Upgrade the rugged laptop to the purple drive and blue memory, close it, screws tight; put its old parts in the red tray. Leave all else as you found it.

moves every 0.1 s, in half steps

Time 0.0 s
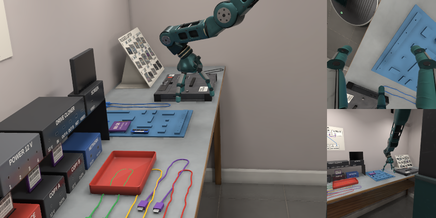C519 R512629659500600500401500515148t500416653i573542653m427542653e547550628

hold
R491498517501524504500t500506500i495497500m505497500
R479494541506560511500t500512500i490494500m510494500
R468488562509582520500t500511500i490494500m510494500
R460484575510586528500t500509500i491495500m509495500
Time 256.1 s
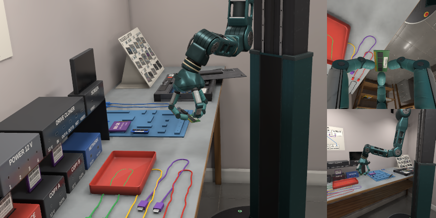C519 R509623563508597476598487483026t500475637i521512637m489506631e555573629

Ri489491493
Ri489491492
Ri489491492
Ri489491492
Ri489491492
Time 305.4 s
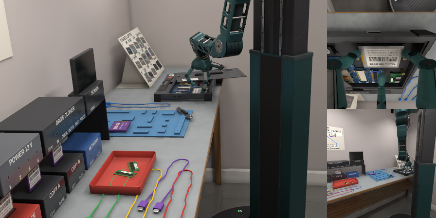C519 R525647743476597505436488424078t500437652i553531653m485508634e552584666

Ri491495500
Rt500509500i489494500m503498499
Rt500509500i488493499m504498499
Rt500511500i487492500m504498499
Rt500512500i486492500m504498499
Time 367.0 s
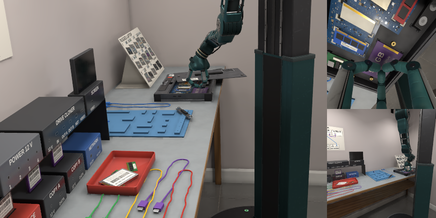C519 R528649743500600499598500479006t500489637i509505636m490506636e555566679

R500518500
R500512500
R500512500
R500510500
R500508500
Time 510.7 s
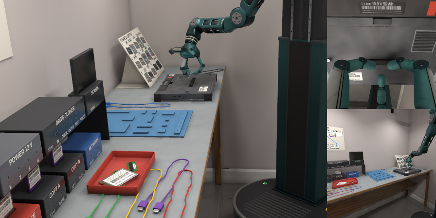C519 R519638769499600500565501576030t500477636i520512636m480512637e578567738

R498500498 B500500499
R498500498 B500500498
R498500498 B500500497
B500500496
R498500498 B500500495
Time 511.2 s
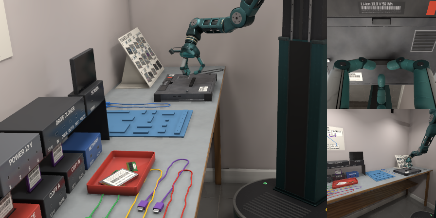C519 R519638769499600500565501576030t500477636i520512636m480512637e578567738

R499500496500498500500 B500500494
R497500491 B500500493
R497500491500498500500 B500500492
R496500489500498500500 B500500492
R496500489500496500500 B500500491
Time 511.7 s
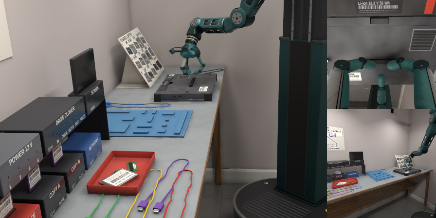C519 R520638770499600500566500575030t500477636i520512636m480512637e579567739

R494500487500496500500 B500500490
R494500485500496500500 B501500490
R494500485500496500500 B501500489
R494500485500496500500 B500500487
R492500485500496500500 B500500487
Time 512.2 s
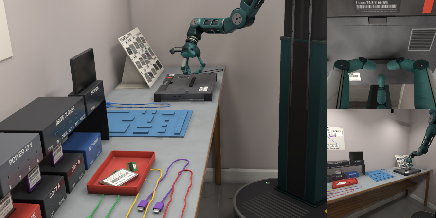C519 R520638771499600500566500575030t500477636i520512636m480512637e579568739

R493500483500496502500 B501500488
R491500480500494502500 B501500486
R491500478500494500500 B500500484
R491498478500494500500 B500500484
R491500478500494500500 B500500485
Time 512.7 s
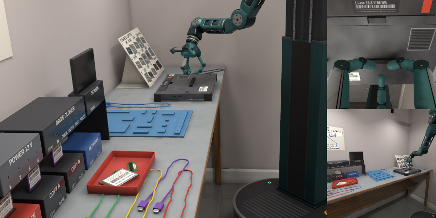C519 R520638771499600500566501575030t500477636i520512636m480512637e579569739

R490500476500494500500 B501500484
R490500476500494500500 B501500482
R488500474500494500500 B501500481
R488500474500494500500 B500500481
R488500474500492500500 B500500481
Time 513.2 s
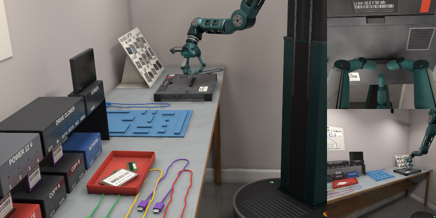C519 R521638772499600501567500574030t500477636i520512636m480512637e580570739

R488500472500492500500 B500500481
R486500470498492500500 B501500480
R486500470498492500500 B501500479
R486500472500492500500 B501500478
R486500470500492500500 B501500478
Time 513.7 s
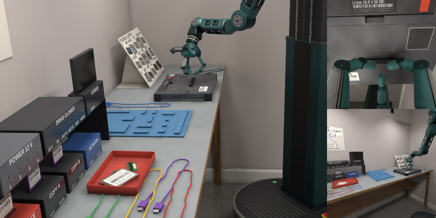C519 R521638772499600500567500574030t500477636i520512636m480512637e580570740

R487500468500492500500 B500500478
R487500468500492500500 B500500477
R485500467500490500500 B501500478
R483498465500490500500 B501500477
R483500465500492500500 B501500476
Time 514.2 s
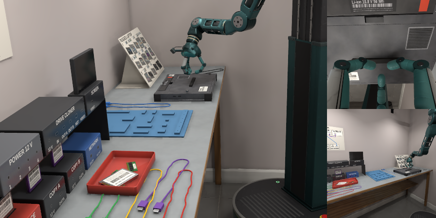C519 R521638772500600500567500574030t500477636i520512636m480512637e580571740

R485500465500492502500 B501500476
R485500465500490502500 B500500476
R483500463498490500500 B500500476
R483500465498490500500 B501500476
R483500463500490500500 B501500475
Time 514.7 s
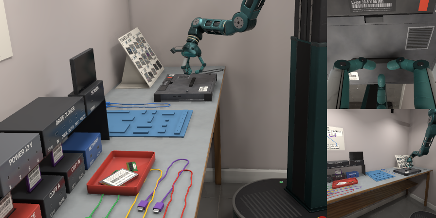C519 R521638773499600500567501574030t500477636i520512636m480512637e581572740

R483500463500490500500 B501500475
R483500463500490500500 B501500475
R483500463500490500500 B500500475
R483500463500490500500 B500500475
R483500463500490500500 B501500475
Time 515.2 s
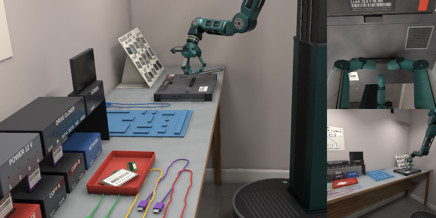C519 R521638773499600500567500574030t500477636i520512636m480512637e581573741

R481500463500490500500 B501500475
R481500463500490500500 B501500475
R481500463498490502500 B501500475
R484500461498490502500 B500500475
R483500463500490500500 B500500475
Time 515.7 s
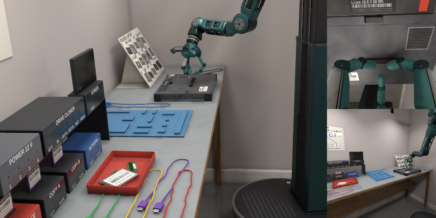C519 R521638773499600500567501574030t500477636i520512636m480512637e582574741

R483498463500490500500 B501500476
R483500463500490500500 B501500476
R484502461500490500500 B501500476
R483500463500492500500 B501500476
R483498465500492500500 B500500476
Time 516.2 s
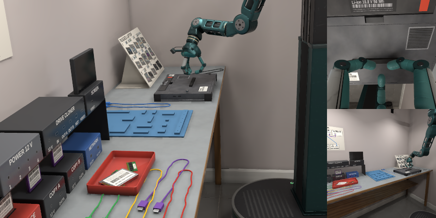C519 R521638772499600500567500574030t500477636i520512636m480512637e582575741

R483498465500490500500 B500500476
R485500465498490502500 B501500477
R483500465498490502500 B501500477
R483502463500490500500 B500500478
R485500465500490500500 B500500478
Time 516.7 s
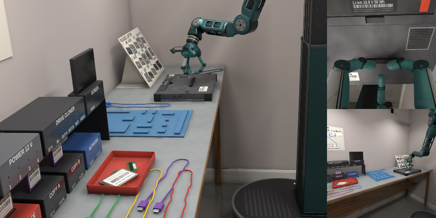C519 R521638772499600500567501574030t500477636i520512636m480512637e583575742

R485500465500492500500 B501500479
R485500467500492500500 B501500479
R485500467500492500500 B500500479
R485500469500492500500 B500500480
R486500470500492500500 B501500481
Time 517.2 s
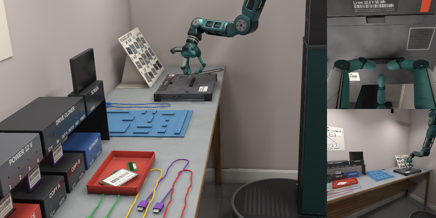C519 R521638772499600501567500574030t500477636i520512636m480512637e583576742

R486500470498492500500 B501500481
R486500470498492500500 B500500481
R486500472500492500500 B500500482
R488498472500492500500 B501500483
R488498472500492502500 B501500484
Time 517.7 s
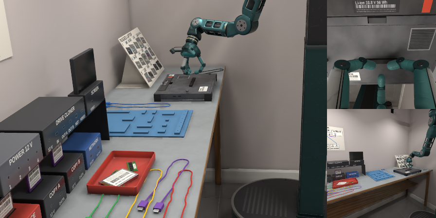C519 R520638771499600500566500575030t500477636i520512636m480512637e584576743

R488500474500492502500 B500500484
R490502476500494500500 B500500485
R491500478500494500500 B500500485
R490500476500494500500 B500500486
R490500476500494500500 B501500487
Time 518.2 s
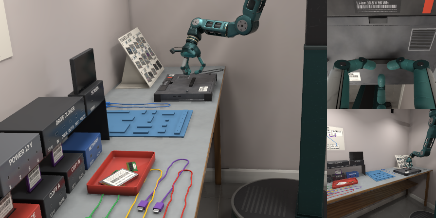C519 R520638770499600500566500575030t500477636i520512636m480512637e584576743

R491500478500494500500 B501500488
R491500480498496500500 B500500488
R491500482498496500500 B500500489
R493500483500494500500 B500500490
R493500483 B500500491
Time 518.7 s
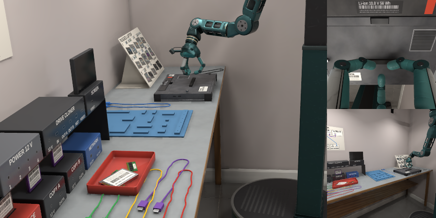C519 R520638770499600500565500576030t500477636i520512636m480512637e584576744

R494500485500496500500 B500500492
R494500487500496500500 B500500493
R494500487500496500500 B500500493
R494500489 B501500494
R495500491500498500500 B501500495
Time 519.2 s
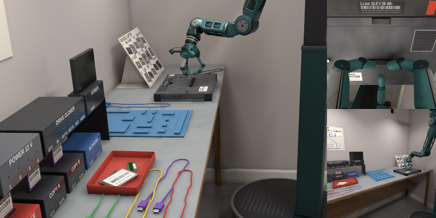C519 R519638769499600500565500576030t500477636i520512636m480512637e584576744

R495500491500498500500 B500500495
R497500491500498500500 B500500496
R499498494500498502500 B500500498
R497498493 B500500499
R497500495500498500500
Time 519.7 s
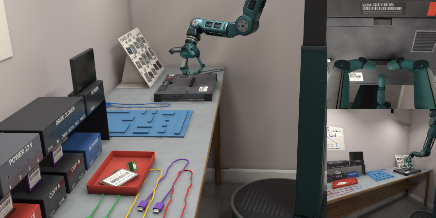C519 R519638768499600500565501576030t500477636i520512636m480512637e585577743

R499500496
R498500498
hold
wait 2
Rt500497503i503502503m497501503
Rt500483512i515508512m485508512
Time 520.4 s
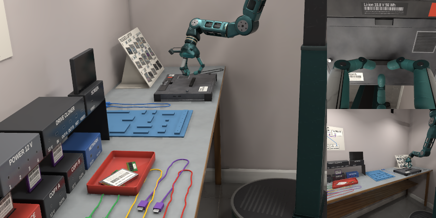C519 R519638768499600500564501577031t500477637i521512637m479512637e584577743

Rt500464517i534520518m466520518
Rt500450513i542524513m458524513
Rt500460505i536521505m464521505
Rt500473499i524514498m477514498
Ri512507498
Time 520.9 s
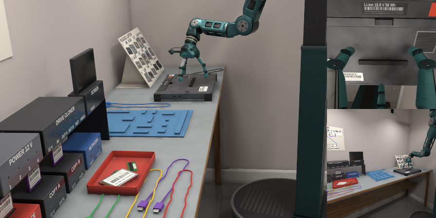C519 R519638768499600500564501577145t500419653i570541653m430540653e584576743

Rt500494499
hold
hold
R500494500
R500480500e500482500
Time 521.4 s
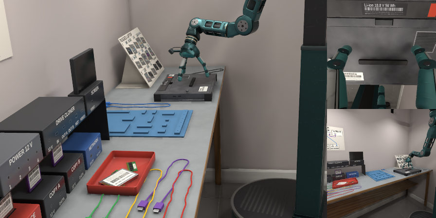C519 R519637768499600500564501577148t500415653i573542652m428542653e584577743

R500468500e500464500
R500466500e500460500
R500474500e500472500
R500488500e500488500
hold
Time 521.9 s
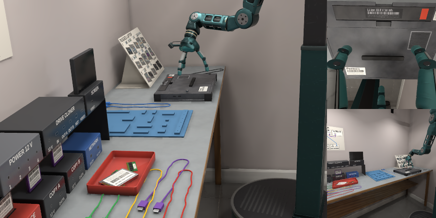C519 R519630768499600500564501577148t500415653i573542652m427542653e584569743

hold
hold
R500500502500494500500t500501500i499499500m501500500
R502502514500462500500t500506500i494497500m505497500
R502504529500428500500t500512500i490494500m510494500
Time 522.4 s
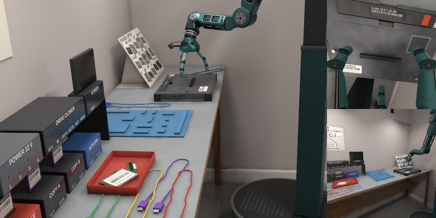C519 R519631770499600500548500588144t500419653i570540653m431540653e582568745

R500504536500414498500t500511500i490494500m510494500
R500504538502412498500t500509500i490494500m509495500
R494502542506412503500t500506500i490494500m510495500
R487498545509414507500t500505500i490494500m510494500
R485496544511414508500t500505500i490494500m510494500
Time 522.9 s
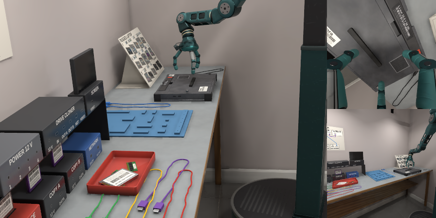C519 R517631782494600504467495594111t500433653i554531653m446531653e567557757

R489496545511414506500t500507500i490494500m510494500
R504500537508414499500t500508500i490494500m510494500
R522506528504414490500t500508500i490494500m510494500
R534510517498414486500t500508500i490494500m510494500
R539512512496412485500t500509500i490494500m510494500
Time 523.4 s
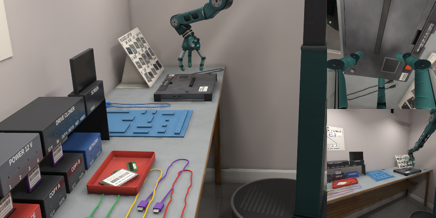C519 R522633790497600501408497539081t500444653i539523653m461523653e558549762

R534508517499412492500t500509500i489494500m511494500
R527506522501412496500t500510500i489494500m511494500
R523504524502412498500t500512500i489494500m511494500
R525504524502412500500t500512500i489494500m511494500
R527504522502410500500t500513500i489494500m511493500
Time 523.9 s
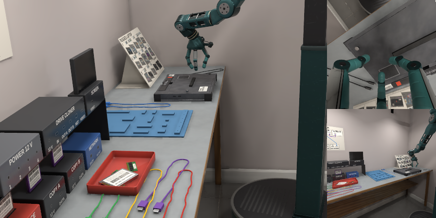C519 R530634796500600499409499458046t500461653i524514653m476514653e565557755

R529504521502410500500t500514499i489493499m511493499
R529502519502410500500t500514499i489494499m511494499
R530502517502410500500t500513500i495497500m505497500
R532502515502412502500t500512500i496498500m504497500
R532502513500412502500t500505500i496498500m504498500
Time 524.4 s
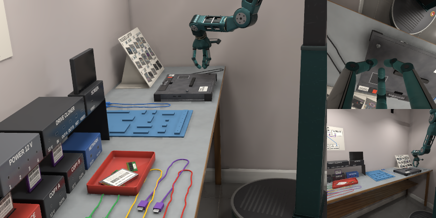C519 R538634801500600499472499404016t500482653i513507653m487507653e583568745

R532502513500410500500t500506500i495497500m505497500
R532502513502410500500t500505500i495497500m505497500
R533502511502414500500t500505500i495497500m505497500
R531500509500418500500t500506500i495497500m505497500
R521500507502448500500t500505500
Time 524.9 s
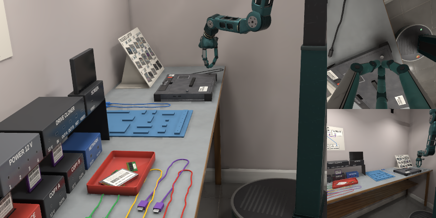C519 R546635804500600500549500413002t500489653i507504654m493504654e597572739

R507500505502480502500t500506500
Rt500506500i497498499
Rt500504498i493496496m507496496
R500502500t500510494i486492491m514492491
R500516498500502498500t500512493i483490489m517490489
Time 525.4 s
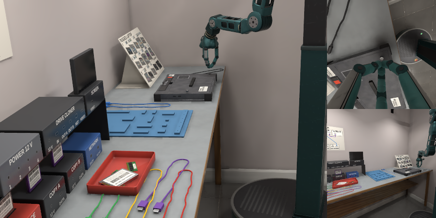C519 R547635805500600500552500415000t500493653i506504653m494504653e598573739

R500530498t500517490i477487483m523487483
R500532500t500517490
R500526500
R500520500
R500516500500504500500
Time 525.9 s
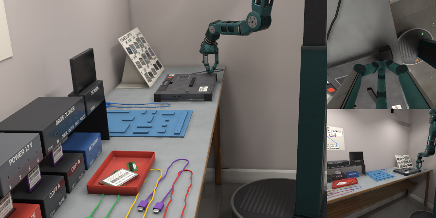C519 R547642804500600500551500414000t500493652i506503653m494503653e597572740

R500510498500532500500
R500510498500564500500
R500510498498586500500
R500510498498598498500
R500510498500606498500
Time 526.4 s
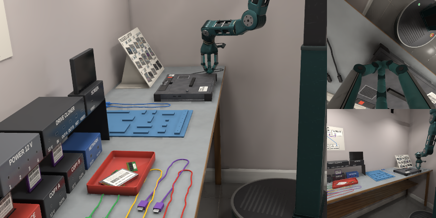C519 R547642805500600500494500400000t500493652i506503653m494503653e592571742

R500510498500608498500
R500510498500608498500
R498510500498606498500
R498510500498606500500
R498510498500608500500
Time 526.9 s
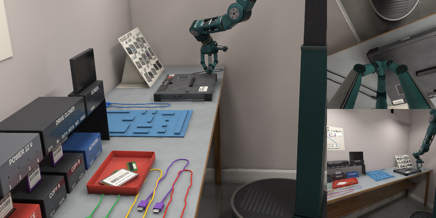C519 R547642805500600500413500451000t500493652i505503653m494503653e577564754

R500510500498608498500t500515492i479488486m522487486
R500510500498608498500t500510495i484491491m517490490
R500508500500608500500i486492492m515492491
R500508498500608502500t500511494i485491491m516491489
R500510498500608502500t500512493i484491490m517490488
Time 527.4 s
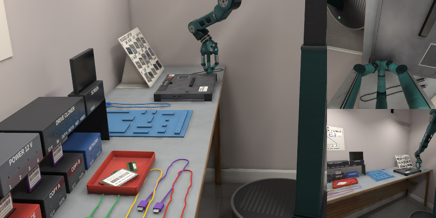C519 R547642804500600501413499549000t500493653i505503652m494504654e569551770

R500508498500606502500t500513493i483490489m518489487
R500508500498608502500t500514492i482490488m519489486
R500508500498608500500t500515492i481489488m520488486
R500508500498608500500t500515491i480489487m521488485
R500508500498606502500t500516491i479488486m522487484
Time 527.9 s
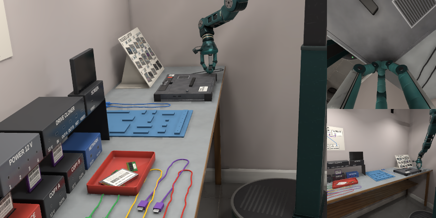C519 R547642805501600501504499600000t500493652i505503652m494503653e577553774

R500508500500606502500t500517490i479488485m523487483
R500508500500608500500i477487484m524486483
R500510498500608500500
R500510498500608502500
R500510498502606502500
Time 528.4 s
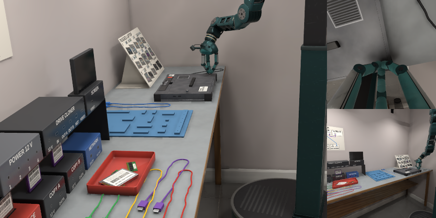C519 R547642805501600500581499558000t500493652i505503652m494503654e590566759

R500510498500606500500
R500510498500608500500
R500510498500608500500
R500510498502602500500
R500510498502592500500
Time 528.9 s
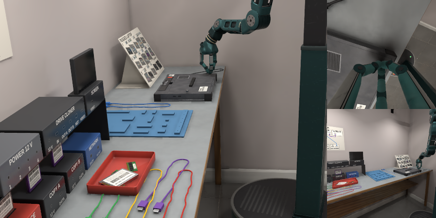C519 R547642805501600500590499456000t500493652i505503653m494503654e597572744

R500510498500584500500
R500510498500554500500
R500508498500522500500
hold
R500510500500500500500
